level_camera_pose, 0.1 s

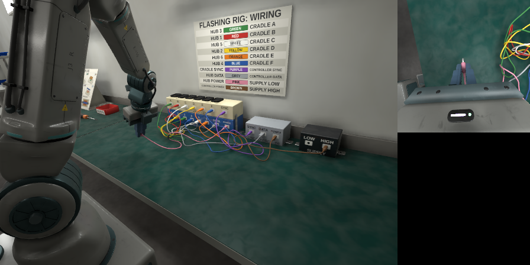R -247 294 717, -29 91 30, 71 -1 70, 10. Base. Camera 382, -4 40 92, 100 9 0
R438574429471591530571499570010 B500500500

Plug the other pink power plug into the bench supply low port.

R451573420477591534582500558000
